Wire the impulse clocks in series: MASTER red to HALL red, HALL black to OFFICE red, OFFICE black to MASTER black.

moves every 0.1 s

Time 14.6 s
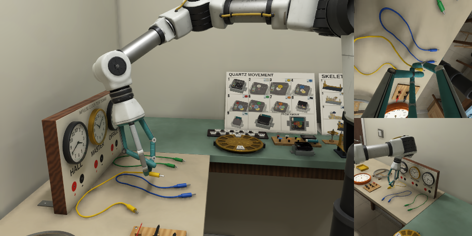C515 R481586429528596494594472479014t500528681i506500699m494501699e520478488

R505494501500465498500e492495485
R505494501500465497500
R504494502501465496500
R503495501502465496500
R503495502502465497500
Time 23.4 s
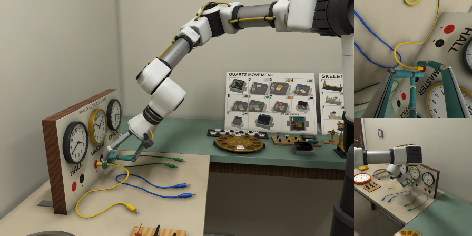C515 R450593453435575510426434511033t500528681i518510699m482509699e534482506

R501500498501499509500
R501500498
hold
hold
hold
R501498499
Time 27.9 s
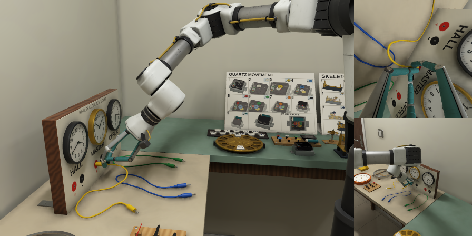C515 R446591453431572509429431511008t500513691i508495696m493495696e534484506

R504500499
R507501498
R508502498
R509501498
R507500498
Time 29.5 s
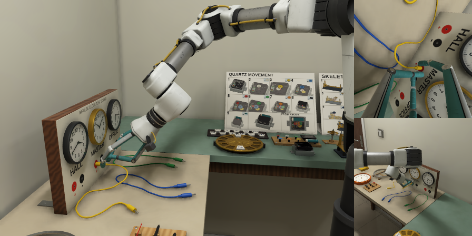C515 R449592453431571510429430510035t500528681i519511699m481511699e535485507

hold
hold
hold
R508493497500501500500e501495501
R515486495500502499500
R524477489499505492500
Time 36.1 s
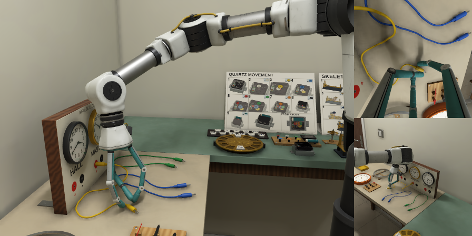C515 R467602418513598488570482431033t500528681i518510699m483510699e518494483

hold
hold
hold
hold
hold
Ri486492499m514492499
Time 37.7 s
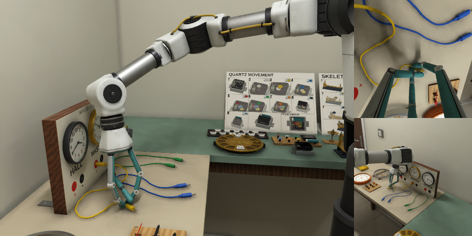C515 R467603418512598488570483431014t500528681i505500699m493500699e518495482

R502494499
R502487499
R501473499
R501462499
R501460499
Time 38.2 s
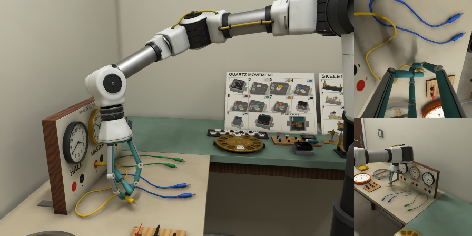C515 R467595418512599488570483430014t500528681i505500699m493500699e518492484

R501466499
R501477499
hold
hold
hold
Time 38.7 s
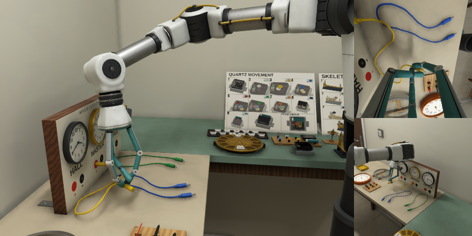C515 R467588418512598488570483431014t500528681i505500699m493500699e519487485

hold
hold
R502498499500497500500
R504498499500494500500
R507496498500487500500
R509495498500481500500
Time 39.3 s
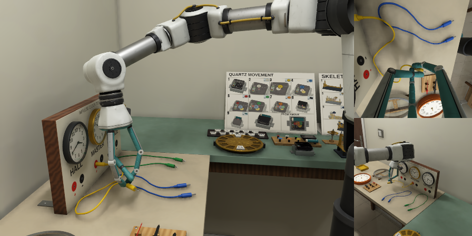C515 R468588418513598489575482437014t500528681i505500699m493500699e519487485

R511493498500474500500e497495496
R512492498501469500500
R512491498501466500500
R511491497501465500500
R511492497500464500500
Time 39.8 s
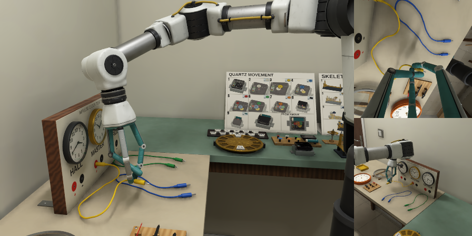C515 R472585418517599496595483474014t500528681i505500699m493500699e517485484

R510492497500464500500
R509492497500464500500
R507492497500465500500
R507493497500465500500
R506493497500465500500
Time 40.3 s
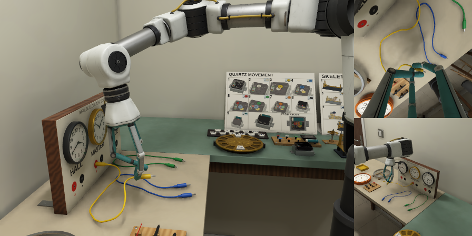C515 R475583418517599504596483521014t500528681i505500699m493500699e516483481

R505494497501464500500
R505494497501464500500
R504494498501464500500
R503494498500465500500e498493496
R502494498500465500500e498492496
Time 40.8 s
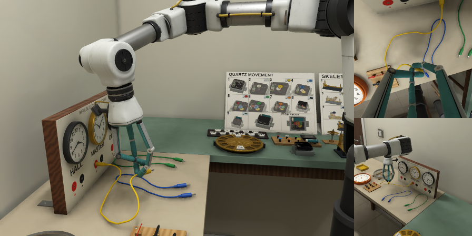C515 R476581418513599512575483564014t500528681i505500699m493500699e515481479

R501495498500465500500
R501496498500464499500
R500496498501464500500
R499496499501464500500
R499497499501465500500
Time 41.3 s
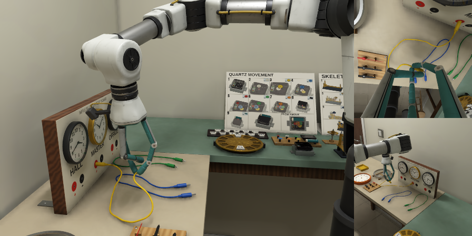C515 R475579418506598517535482592014t500528681i505500699m493500699e515478477

R498498499501465500500
R497498499500465500500
R496498499500464500500
R495498499500464500500
R495499500501464500500
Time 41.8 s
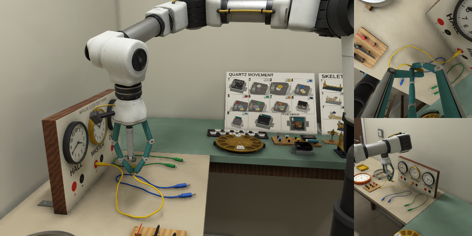C515 R473579418497598518488482598014t500528681i505500699m493500699e515477478

R495500500501465500500e502497504
R494501500501465500500e503497506
R492501500501465500500e503497506
R491501500501464501500
R491501500500464501500
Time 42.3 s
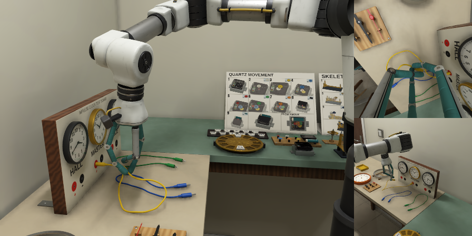C515 R469580418489598516444481581014t500528681i505500699m493500699e516476479

R490502501500464501500
R489504501500464500500
R485506501501464500500
R480509500501465501500
R476511500500467501500
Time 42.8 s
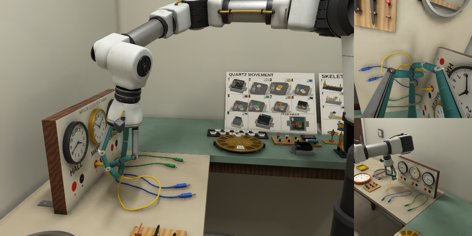C515 R463583418482598509413480545014t500528681i505500699m493500699e517477483

R474513499500470501500
R472515498500476501500
R471516497500483501500
R475515496
R482511497500495500500
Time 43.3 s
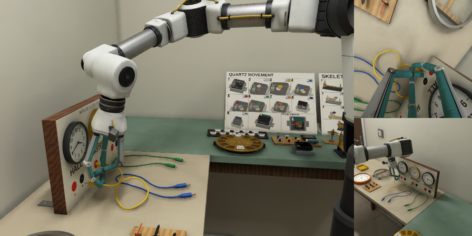C515 R452589417480598504404480520014t500528681i505500699m493500699e516483481

R490507498
R496502499500499501500
hold
hold
R501499499
hold
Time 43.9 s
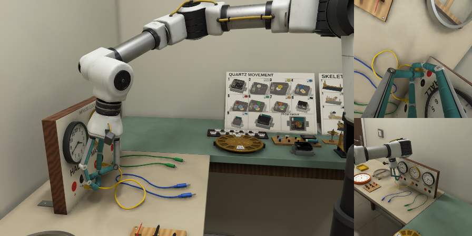C515 R450590417480598503404479519014t500528681i505500699m493500699e515485479

hold
R499499499
R497499500500499500500
R494499500500498500500
R492500501500498501500
R493499500500498501500
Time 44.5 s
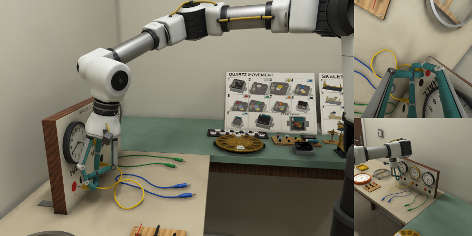C515 R448590418480598503404479517014t500528681i505500699m493500699e515485479

R495499500
R496499500
R496499500
hold
hold
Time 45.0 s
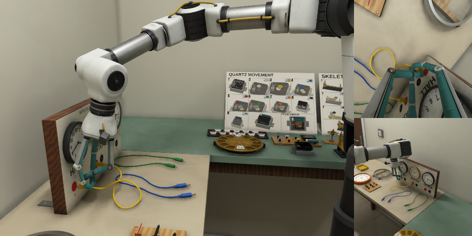C515 R445591418479598503404479516014t500528681i505500699m493500699e515486478

hold
R499498499
R497499499
R495499500500500501500
R494499500500500502500
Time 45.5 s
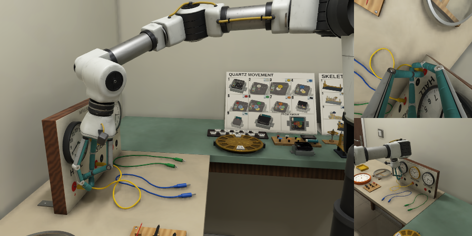C515 R445591418479598502404479516014t500528681i506499699m494499699e515486478

R494498500501500503500
R494498500501500504500
R494498500501500505500
R493498501501500505500
Re500497500
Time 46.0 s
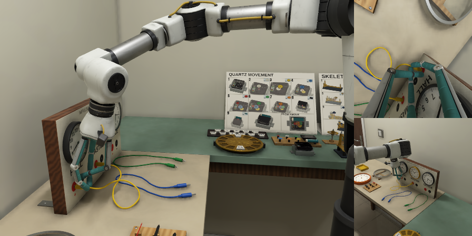C515 R442590418474597503405474516016t500528681i506496698m494496698e515486478

R496499501
R500499500
R504499499
hold
R503498499
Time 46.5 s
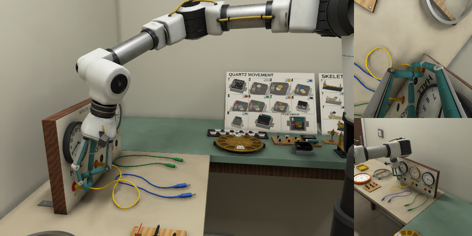C515 R443591418473596504405473516015t500528681i506497698m494497698e515484478

hold
hold
hold
Ri511506499m489506499
Ri509505498m491505498
Ri509505497m491505497
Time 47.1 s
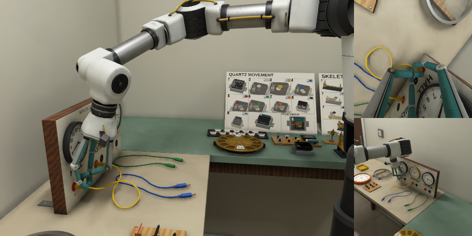C515 R443590418473596504405473516021t500528681i511501697m488501697e515484478

Ri510507501m490507501
Ri505506503m495506503
Ri502505503m499505503
Ri498503502m502502502
Rm502501501
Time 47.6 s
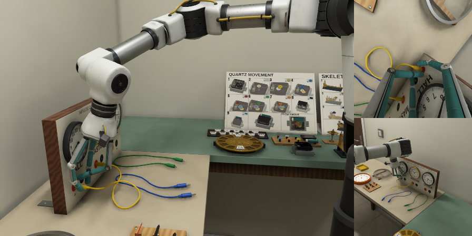C515 R443590418473596504405473516033t500528681i518509699m482509699e515484478

Rm501501500
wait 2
R503500499501500504500
R505501499501500508500
R507502499502500514500
R509503499503500519500
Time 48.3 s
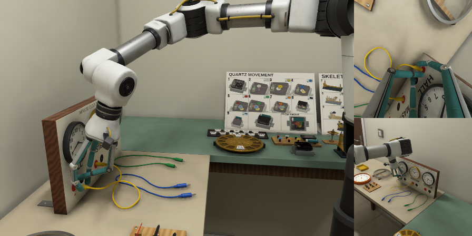C515 R443591418466594505407466516032t500528681i517510699m483510699e515483479

R510505498504499522500
R509505498504499523500
R508505497504499523500
R506505497504499522500
R505504497503499519500e497509493
